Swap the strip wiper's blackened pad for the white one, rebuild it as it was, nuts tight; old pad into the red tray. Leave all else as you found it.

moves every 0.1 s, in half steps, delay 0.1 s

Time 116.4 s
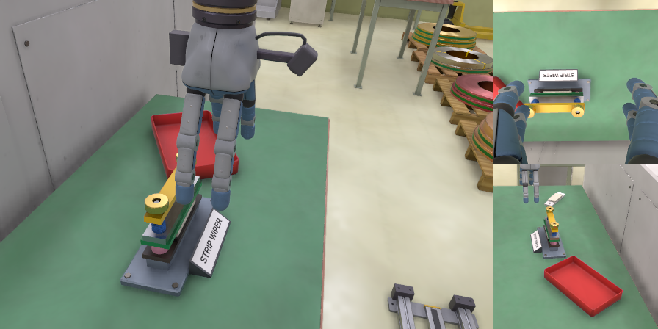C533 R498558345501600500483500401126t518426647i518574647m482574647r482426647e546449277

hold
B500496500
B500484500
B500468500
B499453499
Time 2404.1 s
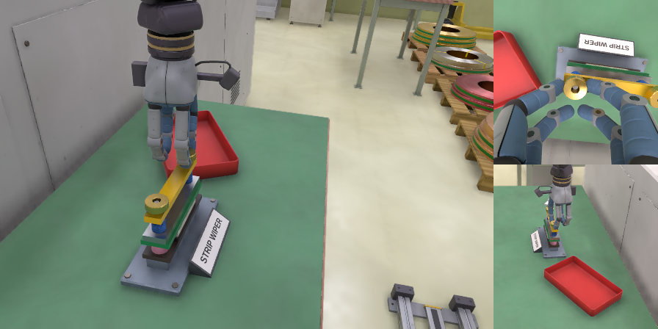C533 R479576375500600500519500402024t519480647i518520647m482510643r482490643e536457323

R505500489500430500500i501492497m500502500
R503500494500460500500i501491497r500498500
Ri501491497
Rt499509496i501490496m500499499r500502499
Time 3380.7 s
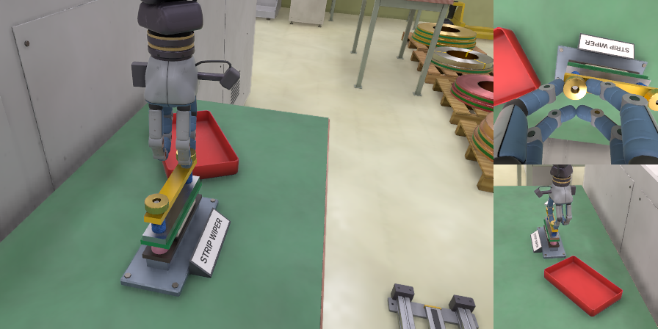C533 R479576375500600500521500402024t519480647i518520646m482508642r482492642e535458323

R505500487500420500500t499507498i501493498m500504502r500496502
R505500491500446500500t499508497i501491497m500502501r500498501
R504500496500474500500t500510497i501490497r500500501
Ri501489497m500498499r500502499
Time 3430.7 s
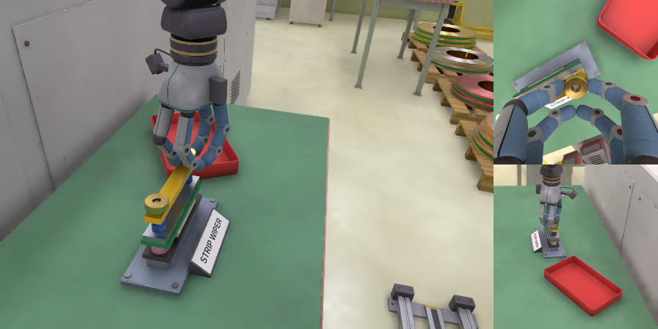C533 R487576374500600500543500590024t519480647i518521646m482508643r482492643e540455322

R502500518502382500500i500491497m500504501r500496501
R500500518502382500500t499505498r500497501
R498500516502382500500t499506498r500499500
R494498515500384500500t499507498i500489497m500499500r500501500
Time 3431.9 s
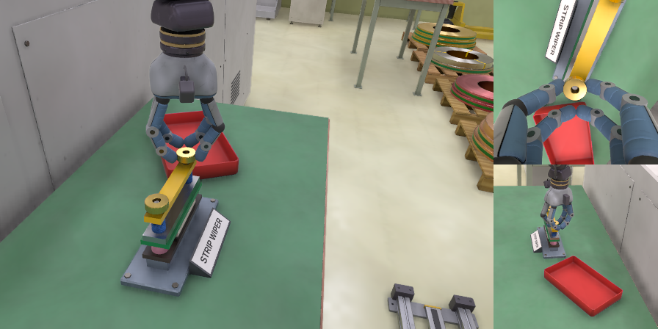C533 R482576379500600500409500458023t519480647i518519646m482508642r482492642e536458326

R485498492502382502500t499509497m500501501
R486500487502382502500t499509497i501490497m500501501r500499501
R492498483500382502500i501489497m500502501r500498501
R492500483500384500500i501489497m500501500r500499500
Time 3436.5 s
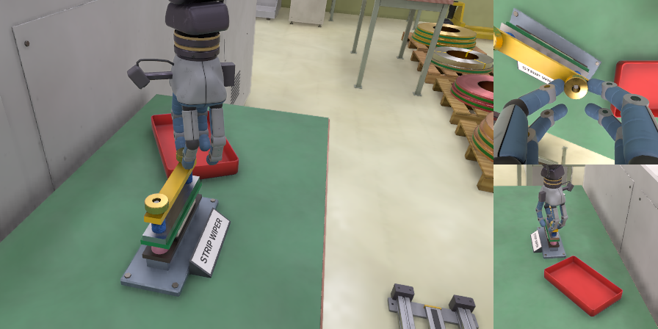C533 R487576377500600500464500593027t519479647i518522647m482520646r482480646e540456324

Rt500512496i500483494m500486495r500514495
R500500500500498500500
R500500502500490500500t500513496i500482494m500493498r500507498
R500500504500478500500
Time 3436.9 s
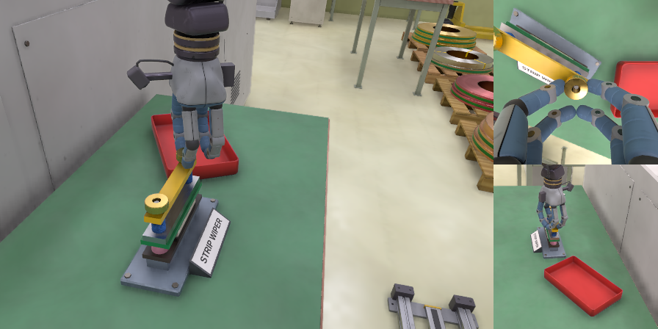C533 R487576377500600500461500592024t519481646i518521646m482507642r482493642e540456324

R499500506500458500500t499512496i500484495m500499500r500501500
R495500509500438500500t499510497i500486496m500501501r500499501
R491500511502414500500t499508497i500489497m500504501r500496501
R487500510502396500500t500507498i500491498m500505502r500495502
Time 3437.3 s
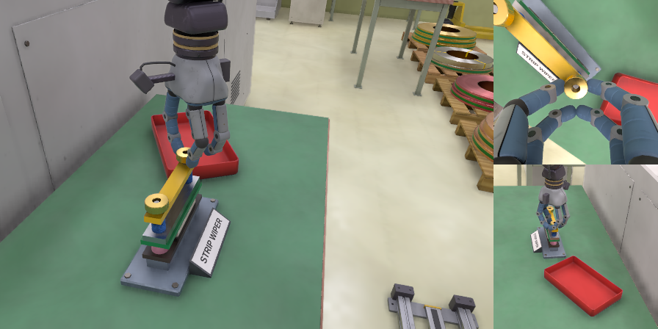C533 R487576379500600500434500576024t519481647i518521646m482508643r482493642e539456324

R485500508500386500500t500506498i500493498m500506502r500494502
R483498508500384500500t499505498m500505502r500495502
R482498504500384502500
R482500500502382502500t499506498m500501500r500499500
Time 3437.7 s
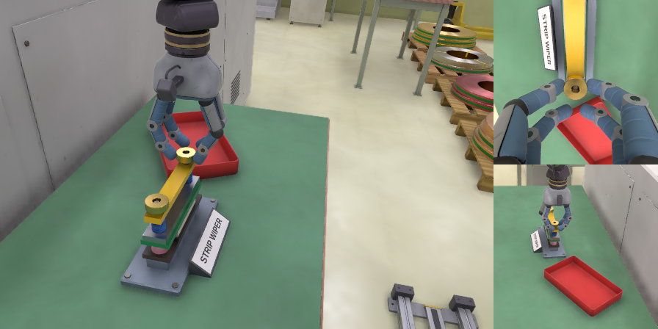C533 R483576380500600500400500497025t519479647i518520646m482514645r482486645e537458326

R484500498502382502500t499510497i500490497m500496499r500504499
R483500492502384500500t500511497i500488497m500494498r500506498
R485500490502384500500i500488496m500495498r500505498
R486500485500384500500t499508497i500490497m500500499r500500499
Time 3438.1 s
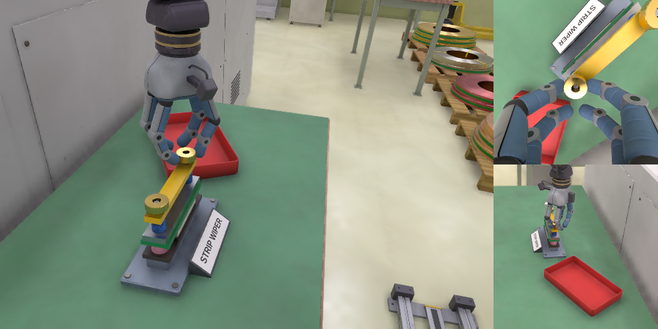C533 R480576379500600500434500425024t519480647i518520647m482510643r482491643e535458325

R492500483500384500500i500491498m500503501r500497501
R492500483500384502500t499507498i500493499m500504502r500496502
R498500482500382502500t499507498i500494498m500504501r500496501
R500500482500386502500t499509497i500492497m500501500r500501500
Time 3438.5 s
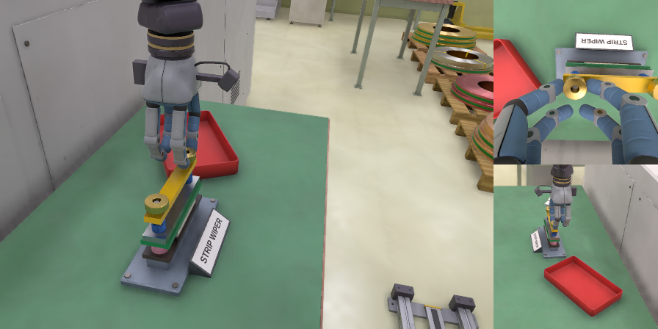C533 R479576376500600500499500400025t519479647i518520647m482512644r482488644e535458324

R502500484502406500500t499507498i500493498m500501500r500499500
R505498487502430500500i500494498m500501501
R501500492500460500500t499509497i500491497m500499500r500501500
Ri500490497m500497499r500502499
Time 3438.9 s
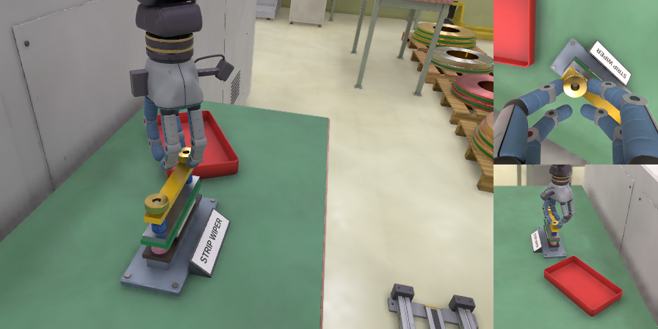C533 R480576373500600500557500418025t519479647i518520647m482514645r482487644e536457322

Rt500510497i500489497r500503499
Rm500497499r500503499
Rt500508498i500492498r500501500
R500500500500506500500t500502499i500497499m500501500r500499500
R500500502500514500500t499500500i500501500
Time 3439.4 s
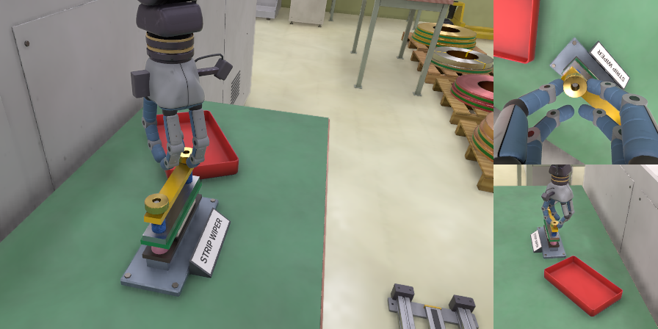C533 R479576373500600500558500419024t519480647i518520647m482510644r482490643e536457322

R498500504500530500500t500499500m500503501r500498501
R497500506500546500500i500501500r500498501
R497500510500574500500t500499500i500501500m500503501r500497501
R498500514498598500500t500497499i500503499m500504500r500496500
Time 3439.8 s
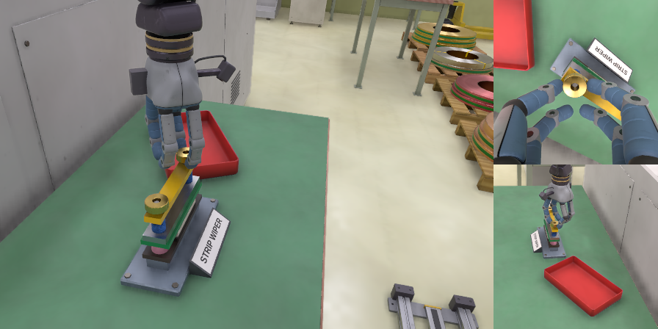C533 R479576374500600500536500407028t519477648i518522647m482513644r482488644e536457323

R500500518498612500500t500494499i500507500m500510501r500490501
R502500518498616500500t500494499m500512501r500488501
R506500515500616500500t500497500i500504500m500510502r500489502
R510500515500616500500m500507501r500492501
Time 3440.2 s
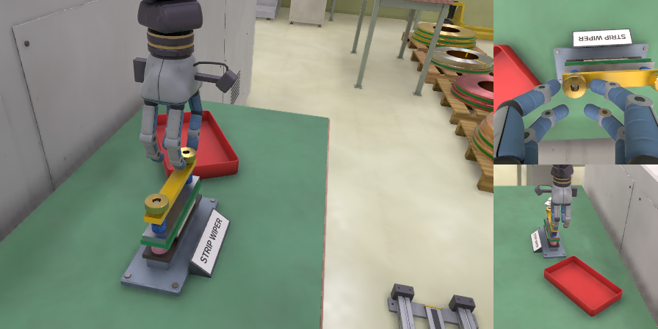C533 R479576378500600500460500408040t519472647i518527647m482522645r482478645e535458325

R514500513498616498500m500504501r500496501
R515500510498616500500
R515502506498616500500r500499501
R517500504500616500500
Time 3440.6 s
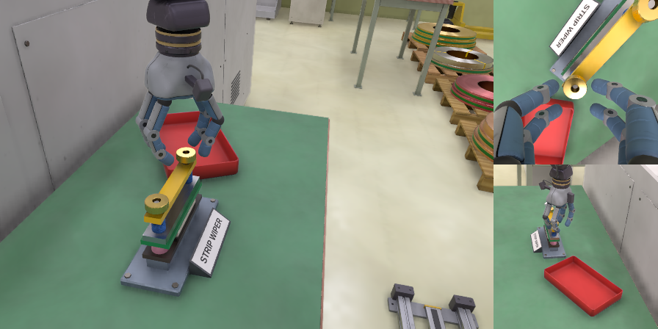C533 R482576380500600500406500466040t519472647i518528646m482527646r482473646e537458326

R518502500500616498500
R518500496500616500500
R515500494498616500500
R515498490498616500500
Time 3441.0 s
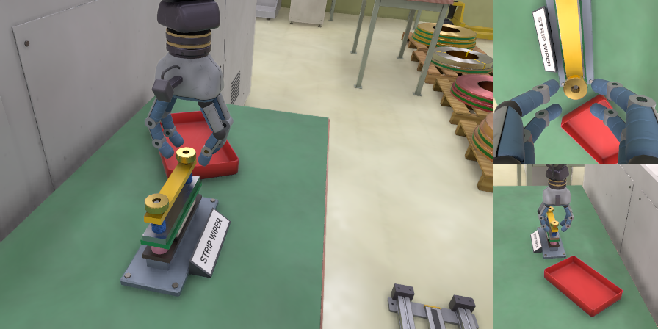C533 R485576380500600500411500545040t519472647i518528646m482528646r482472647e539457325

R511500487498616500500
R508500485500616500500
R506502483500616498500
R502500482498616500500
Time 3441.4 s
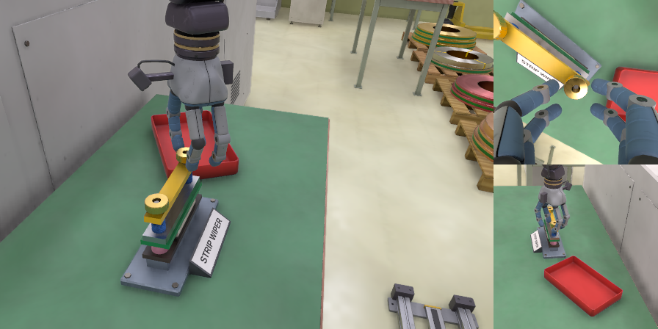C533 R487576377500600500471500596040t519472647i518528646m482528646r482472647e540455323

R498500482498616500500
R496500484498616500500
R492500485500616498500
R490500485500616500500
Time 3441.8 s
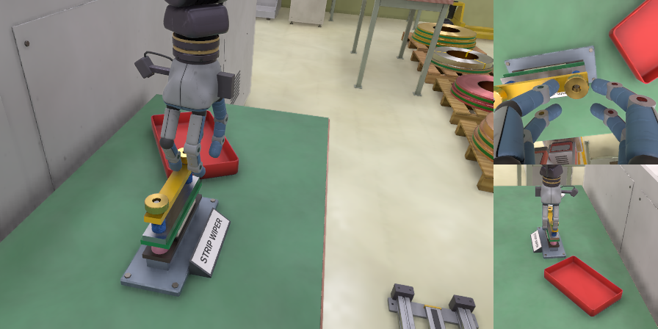C533 R487576374500600500550500587040t519472647i518528646m482528646r482472647e540455321

R486500487500616500500
R485500492498616500500
R481500496498616500500
R482500500498616500500
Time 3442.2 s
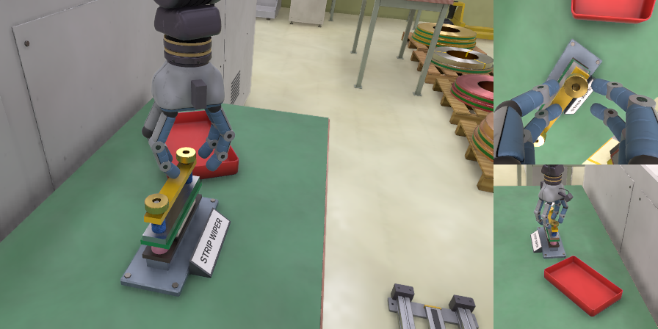C533 R484576371500600500597500524040t519472647i518528646m482528646r482472647e539455321

R482500502500616500500
R484502504500608498500
R490500503500570500500
R496500502498530500500
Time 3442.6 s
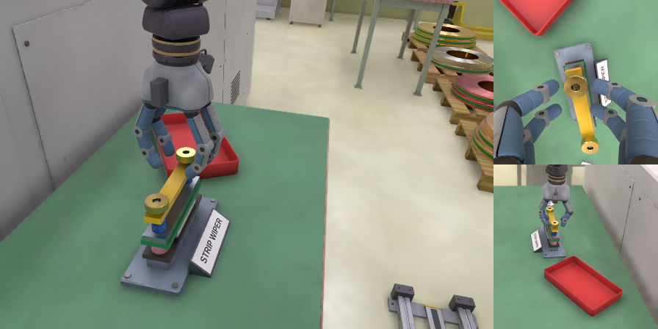C533 R481576372500600500586500450040t519472647i518528646m482528646r482472647e537456321

hold
hold
Rt500502500i500499500m500499500r500502500
Rt500505500i500495500m500495500r500506500
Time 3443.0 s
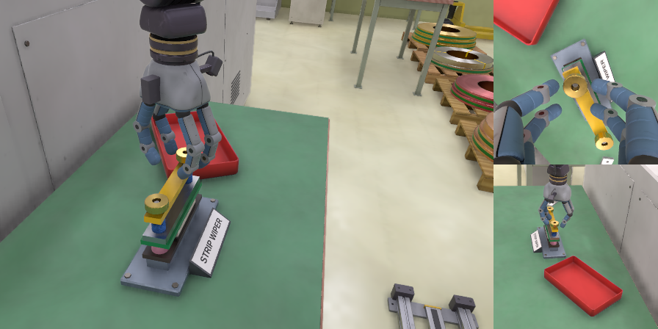C533 R481576372500600500583500445040t519472647i518528646m482528646r482472647e537456322

Rt500505500i500492500
Rt500505500i500496500m500495500r500506500
Rt500505500i500496500m500495500r500506500
Rt500505500i500496500m500495500
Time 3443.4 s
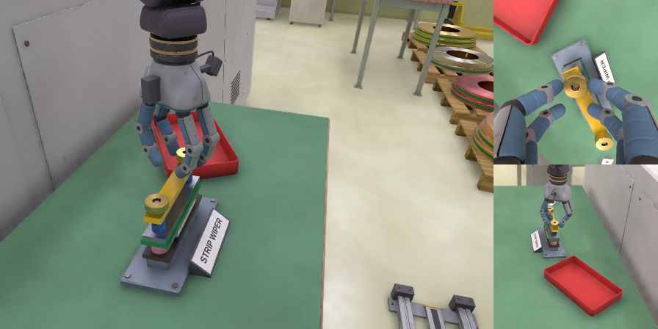C533 R481576372500600500583500445028t519478647i518522646m482522646r482479647e537456322

Rt500502499i500497499m500498499r500503499
Rt500506497i500491497m500493497r500508496
Rt500510495i500485494m500488495r500513494
Rt500512495i500484494m500487495r500513494
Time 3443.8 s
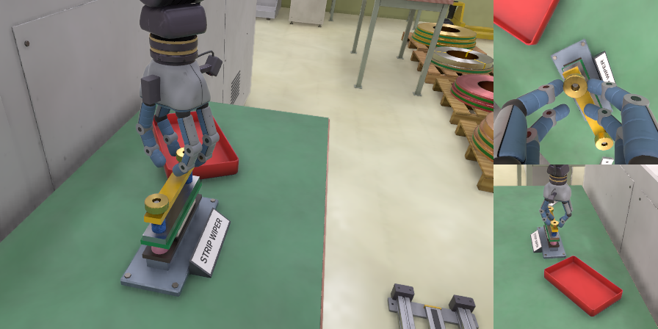C533 R481576372500600500583500445026t519479646i518521646m482517645r482485645e537456322

Ri500484495m500490497r500510497
R502500500502490500500t500511497m500495499r500505499
R504500498502478500500r500502500
R506498497500458500500
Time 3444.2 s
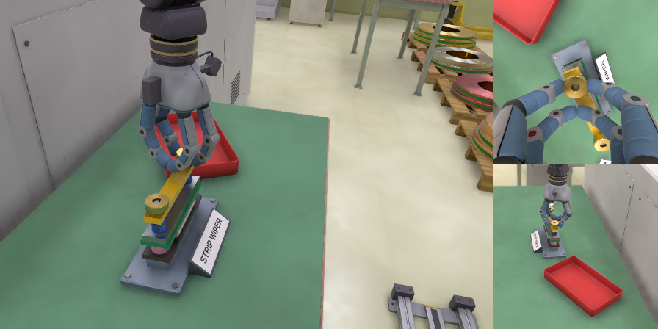C533 R481576372500600500587500451024t519480646i518520646m482508642r482494642e537456321

R510500497500440500500
R514500498500414500500
R516500498502394500500i500485495m500499499
R516500502500384500500t499510497i500486495r500501500
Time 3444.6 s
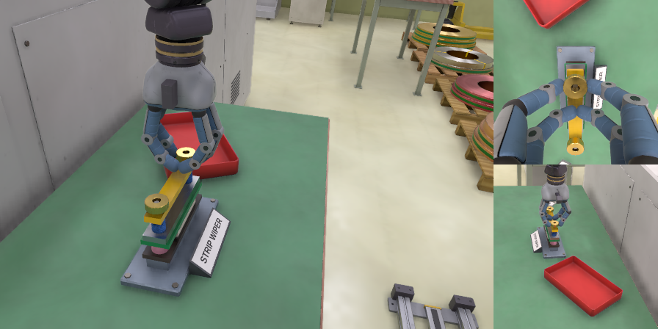C533 R484576372500600500600500504024t520480646i518520646m482508642r482494642e538455321

R516500502500382500500t499509497i500487496m500501500r500499500
R515498508500380502500t499508497i500489496m500502501r500498501
R515500508500380500500i500487496m500501501r500499501
R510500515502380500500t499508497
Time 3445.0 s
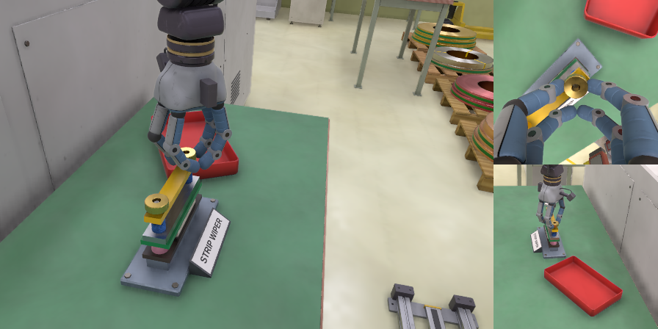C533 R487576373500600500565500576025t519480646i518521646m482509643r482493643e540455321

R506500517502380500500t499509497i501485495m500498499r500502499
R502500518500380502500
R500500518500382502500i501485495
R498500516502382500500m500499500
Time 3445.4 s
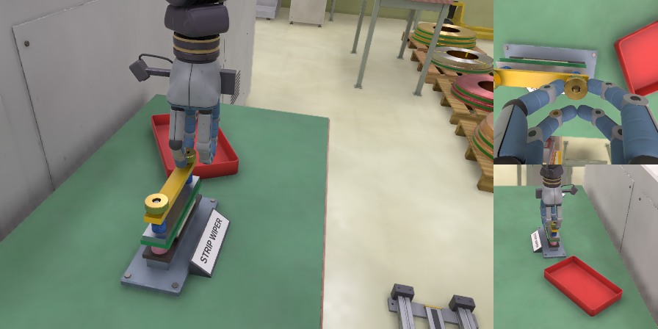C533 R487576376500600500488500599024t519481646i518521646m482508642r482494642e540455323

R496498517502382500500
R489500513502380500500
R489500513500380500500
R485500510500380500500t499508497i501487496m500501500r500499500
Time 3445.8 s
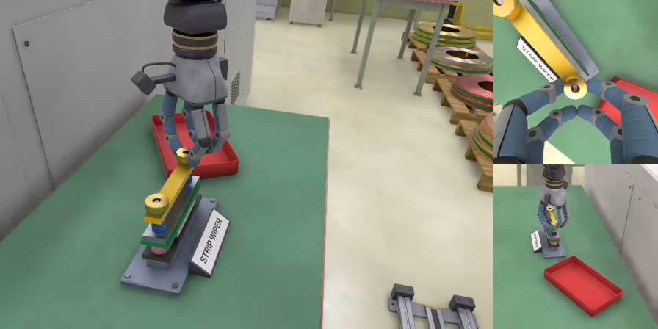C533 R486576379500600500425500566024t519480646i518520646m482509643r482494642e539456324

R485500510502380500500i501488496
R484500504502380500500i501489496
R482500498502382500500t500509497i501486495m500499499r500501500
R482498498502382502500t500511496i501485494m500497498r500503499
